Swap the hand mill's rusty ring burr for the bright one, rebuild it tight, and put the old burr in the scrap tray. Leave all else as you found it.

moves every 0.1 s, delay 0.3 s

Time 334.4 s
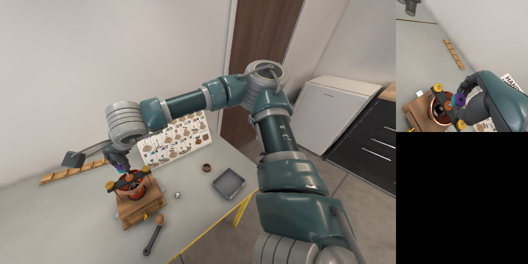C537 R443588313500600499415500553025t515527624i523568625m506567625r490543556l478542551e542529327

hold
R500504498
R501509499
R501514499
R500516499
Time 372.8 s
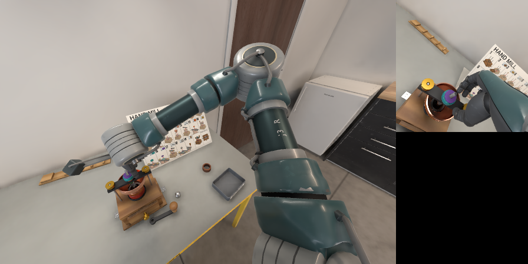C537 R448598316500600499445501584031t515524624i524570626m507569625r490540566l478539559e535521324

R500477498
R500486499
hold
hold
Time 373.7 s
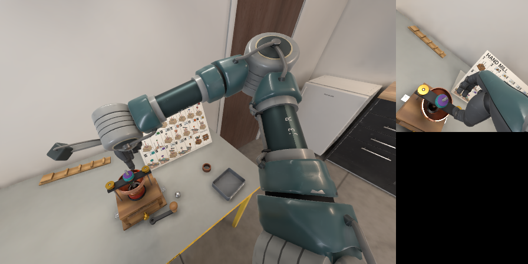C537 R448587316500600499445501584030t515524624i524569626m507569625r490540566l478539560e539517321

R500508499i500494500m500495500
R500508499t500503500i500494499m500495500
R500509498t500503500i500494499m500495500e497501501
R500509498t500504500i500495500m500495500
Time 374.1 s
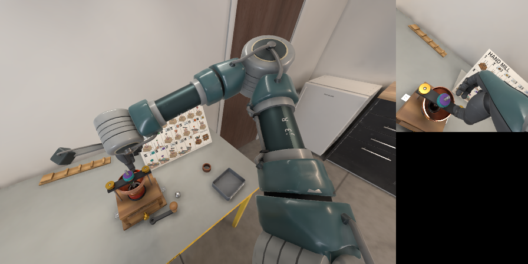C537 R448590316500600499445501584019t515529624i524562626m507563625r490540566l478539560e538518322

R499508499t500504500i500496500m500495500
R499508499t500504500i500496500m500495500
R500507499t500504500m500495500
R500507498t499504500
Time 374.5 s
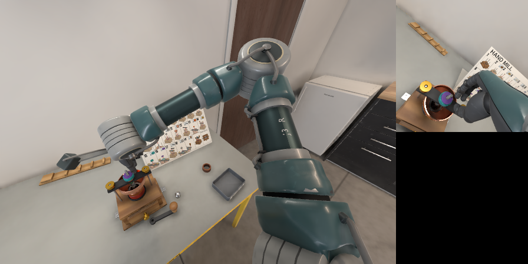C537 R448594316500600499445501584010t515532624i524555625m507558625r490540566l478539560e536519322

R500505498t499504500
R500505498t500504500
Rt500505500
Rt501506498i499498499m499496498
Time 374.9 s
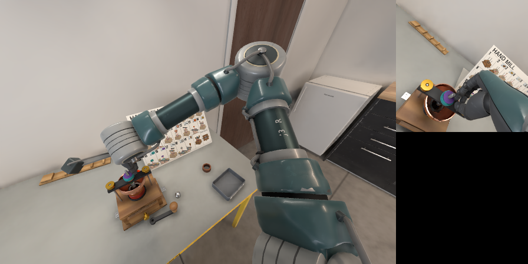C537 R448597316500600499445501584000t516537624i524551625m507552625r490540566l478539560e536520323

Rt503524489i497489495m498488493r500500498l501500498
Rt502518492i497492497m499491495r500500497l501501497
R501505498t501508497i499496499m500495498r500500497
Rt500501499i499500500m500498500r500500497l501500497
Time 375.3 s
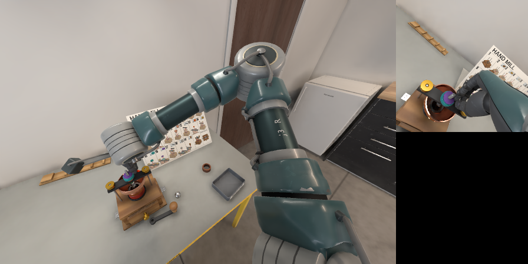C537 R448597317499600500445500584000t515541625i524550625m506551625r490540566l478539560e535521324

Rt500499500i500502501m499501501l500500499
R501505498t500493500i501510502m500509501r500500501l501500501
Rt500486501i502518502m500518501l500500502
Rt500485500i502519501m500519500r500500502
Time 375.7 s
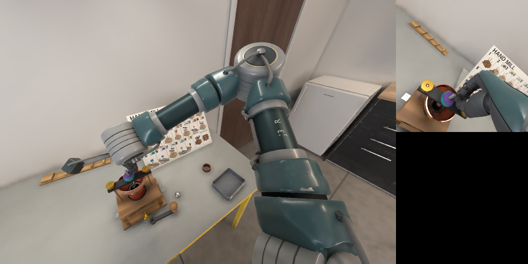C537 R448597317499600500445500584000t515541624i524548624m507549625r490540563l479540556e535521324

Rt500490500i502521501m500512500r500500502l500500502
Ri501520501r500500502l500500502
Ri499512501
Ri499500500
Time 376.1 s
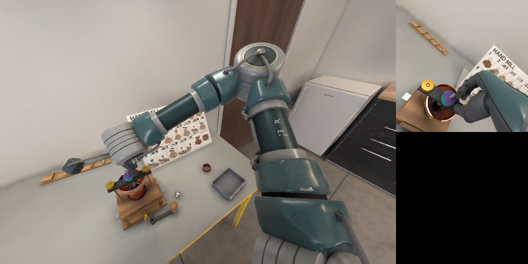C537 R448597316499600499445500584011t515531624i523553624m506561626r490540563l479540557e535521324

Ri499496500
Ri500496500
hold
hold
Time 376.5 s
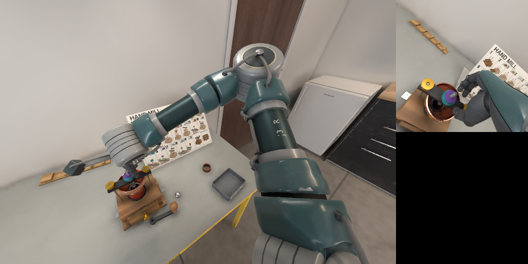C537 R448599316500600499445501584032t515525624i524574625m506569625r490540566l479540559e535521324

R500487499
R500475499
R500471499
R500477498
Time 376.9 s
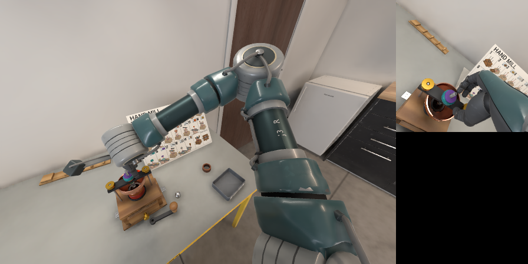C537 R448598316500600499445501584030t515525624i524570625m506569625r490540566l479540559e535521324

R499486499
hold
hold
R500500498
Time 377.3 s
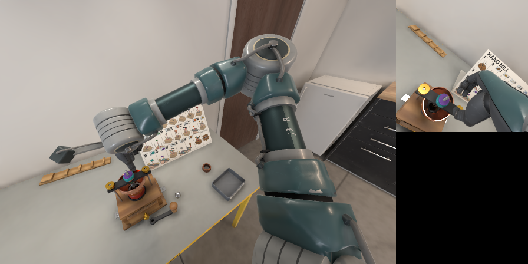C537 R448588316500600499445501584030t515525624i524570625m506569625r490540566l479540559e538517322

hold
R505503494500503500500t500494500i500506500m500506500
R514509487500508500500t500491500i500509500m500509500
R524518479500515500500m500508500e496495497
R532525474500521500500
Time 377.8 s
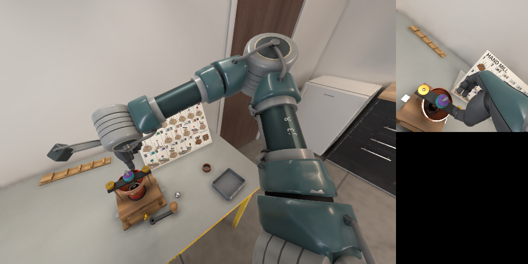C537 R448588316500600499445501584030t515525624i524570625m506569625r490540566l479540559e538517321

R536532474500525500500
R536537477500528500500
R535542483500531499500
R532546489500533499500e465520507
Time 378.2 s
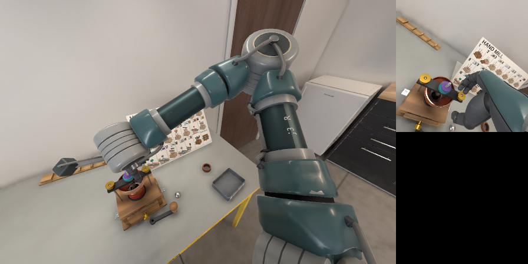C537 R457594309500600499462501592047t514516624i524578625m506578626r490540566l479540559e536515320

R528546494500532500500e469525508
R523543498500530500500e475529509
R518536500500525500500e483527509
R513527501500519500500
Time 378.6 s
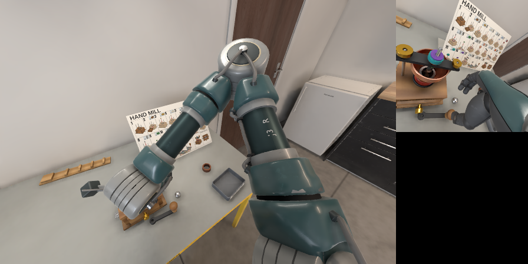C537 R471610303500600499502501600048t514516624i524579625m506578626r490540566l479540559e525520323

R508516500500511500500
R503506499500505499500
hold
hold
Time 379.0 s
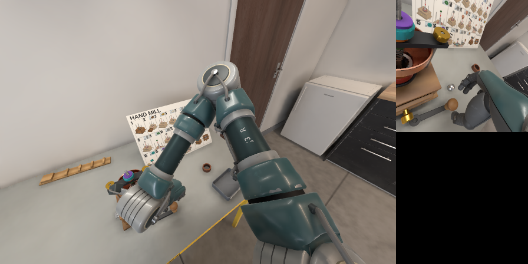C537 R479625302499600500537500593048t514516624i524579625m506578626r490540566l479540559e517531326

hold
R500507499
R500515499
R500518499
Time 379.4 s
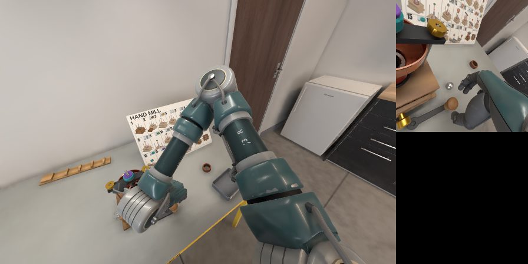C537 R480627303500600500541500591048t514516624i524579625m506578626r490540566l479540559e516532326

R500516499
R500514499
R500512499
R500507499
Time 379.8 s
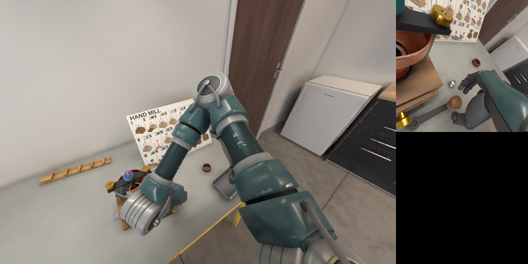C537 R480632303500600500541500591048t514516624i524579625m506578626r490540566l479540559e515536327

hold
hold
Rt501504500i500497500m500497500
Rt501509500i500492500m500491500
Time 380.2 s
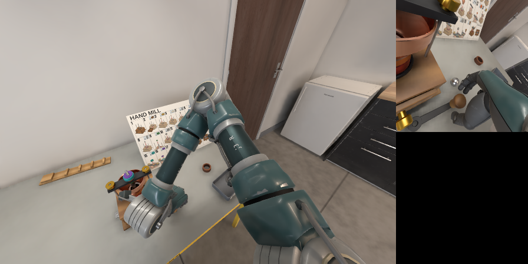C537 R480636303500600500541500591048t514516624i524579625m506578626r490540566l479540559e513540327

Rt500512500i500488500m500487500
Rt500511500i500488500m500489500
Rt500502500i500499500m500498499
Rt501505498i499500499m500498498r500500498l500500499
Rt501510497i499498498m500496497r500500497l500500497
Rt501509498i499497499
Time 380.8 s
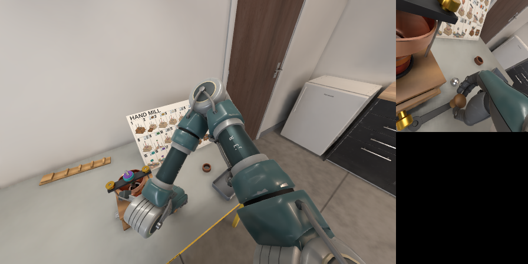C537 R480636303500600500541500591027t515526624i524567625m506567626r490540566l479540559e513539327

R501499498t500509498i500496499m500494498r500500497
R506495496r500500497l501501498
R512489494l501501498
R513478493r500500497l501501498
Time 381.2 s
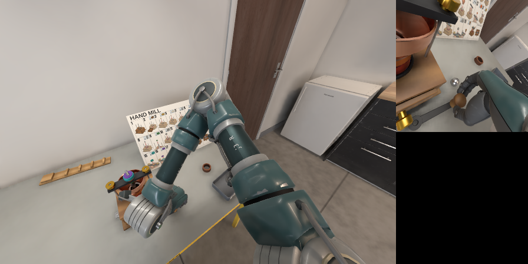C537 R480636303500600500541500591025t516527624i523568625m506568625r490540563l479540557e513540327

R508467495l500500498
R500457501500499500500m499495499r500501497l500500498
R493453507e527465492
R488450512500498500500i499496500l500501498e528466489
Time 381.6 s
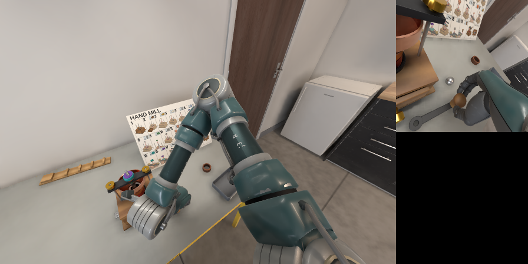C537 R484632301500600500541500591025t515527624i524567624m507567625r491540560l479541554e516537327

R484450514500497500500r499501499e527470489
R483450515500497500500e525475489
R483451516500497500500e522479490
R483450516500497500500t500510498i500495499m501494499r500501499e519481489
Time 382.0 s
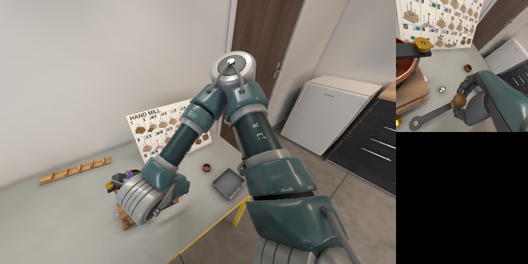C537 R482614304500600500540500592025t515527624i524567625m506567625r491541557l479541552e525523324

R483451517500497500500
R481454519501497500500
R478460522501496500500
R475474524501496500500
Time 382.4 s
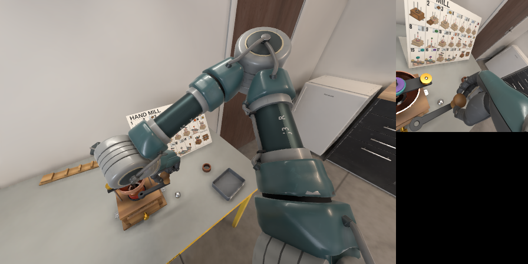C537 R475594311500600499535501593025t515527624i523567625m506567625r490542556l478542551e534514319

R475490524501496500500
R482504516500497500500
R490511508
R497509501
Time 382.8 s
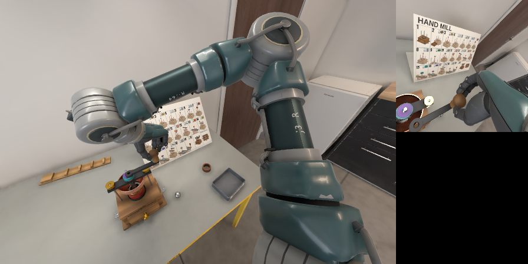C537 R466578320500600500531500595025t515527624i524566625m507567626r490542556l478542551e536510317

hold
R500500498
R500500498
hold
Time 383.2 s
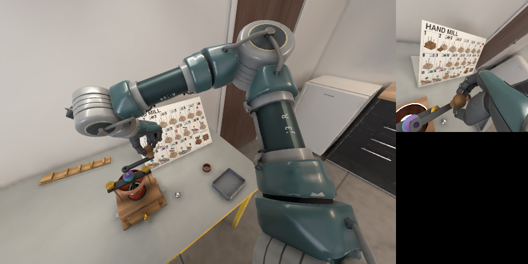C537 R462581325500600499528501596025t515527624i524566625m507567626r490542556l478542551e533513319

R500500498501500501500
R500500498501500503500
R501501498502501504500
R501501499502501505500
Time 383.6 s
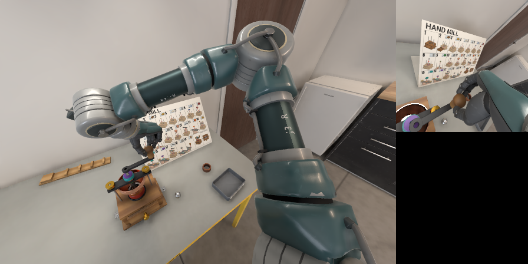C537 R462581325500600500528500596025t515527624i524566625m507567626r490542556l478542551e533513319

R500501499502501505500e506499500
R500501498501501505500
R501501498501500503500
hold
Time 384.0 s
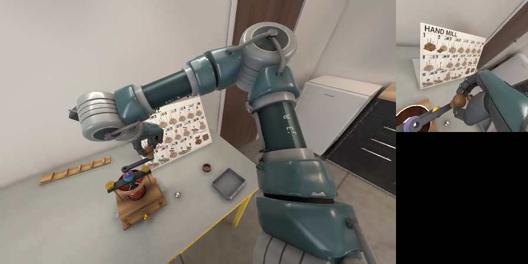C537 R462582325495600502529500596025t515527624i524566625m507567626r490542556l478542551e534513319

hold
Rt502511498i499496499m499494498r500501500
R499499498
hold
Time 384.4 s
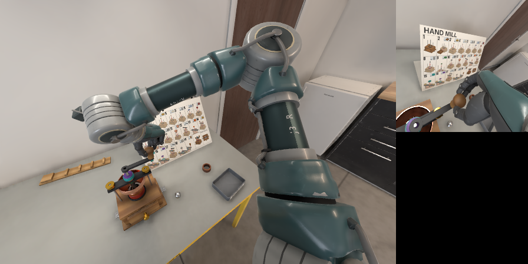C537 R462582325491600503529500596025t515527624i524566625m507567626r490542556l478542551e536513319

hold
hold
R500499498
R501499497
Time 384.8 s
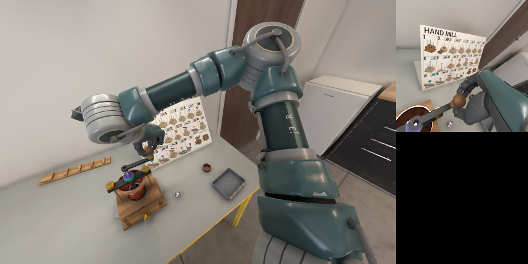C537 R462582325491600503529500596024t516527624i524566625m506567626r490543556l478542551e536513319

hold
R500499497t500510497m500495498
hold
hold
hold
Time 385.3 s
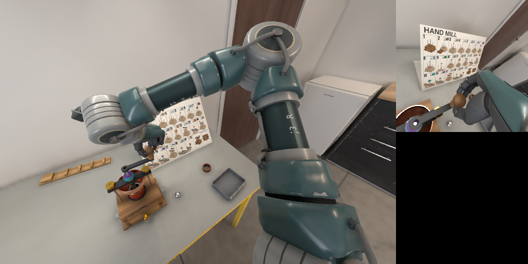C537 R462582324491600503529500596024t516527624i524566625m506567625r490543556l478542551e536513319

R500500498
hold
R500501498
R499502499
R499503499
R500503499
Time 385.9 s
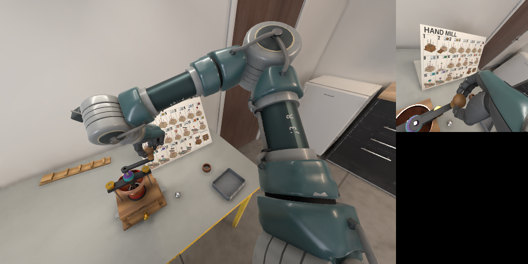C537 R462582324491600503529500596025t516527624i524566625m506567625r490543556l478542551e536513319

R500503498t499510498
R500503498
hold
hold
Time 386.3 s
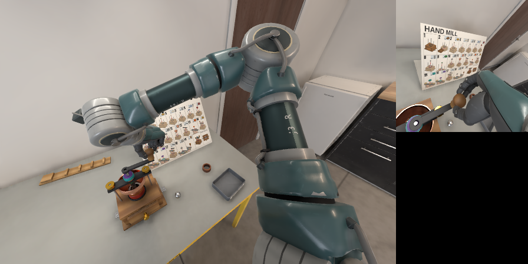C537 R462584324491600503529500596025t516527624i524566625m506567625r490543556l478542551e536513319

hold
R500501498
R500503498
R500505499
R500505499
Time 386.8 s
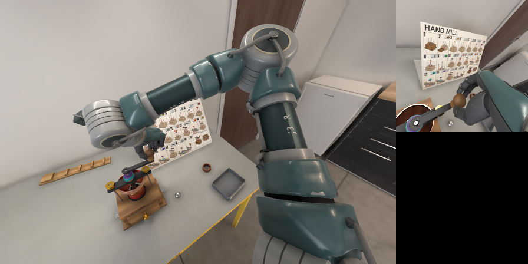C537 R462585324491600503529500596025t515527624i524566625m506567625r490543556l478542551e536514319

R500505499
R499505498
hold
R500501498
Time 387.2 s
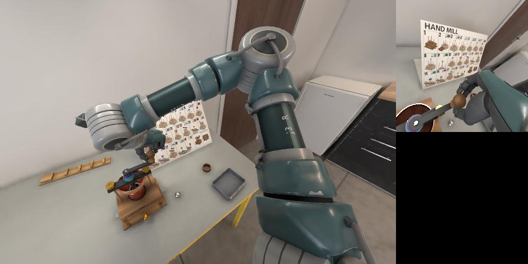C537 R462587324491600503529500596025t515527624i524566625m506567625r490543556l478542551e535515320

hold
hold
hold
Rt500505499i500498500m500498500
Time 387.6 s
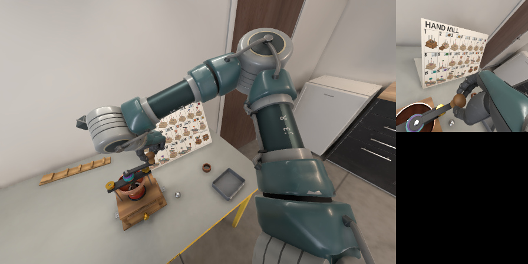C537 R462588324491600503529500596025t515527624i524566625m506567625r490543556l478542551e535515320

Rt500499500i500499500m500499500
R499499499i500501500m500501500
R499497499t500498500i500502500m500502500
R500490498t500498500i500503500m500503500
R500482498t500498500i500503500m500503500
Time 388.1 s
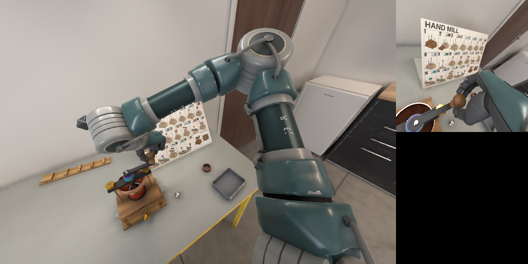C537 R462588324491600503529500596026t515526624i524567626m506567626r490543556l478542551e535515320

R500480498t500496500i500504500m500504500r500498503l500499501
R500483499r500497504l500498505
R500491499r500498506l500499504
Ri500501500l500499503
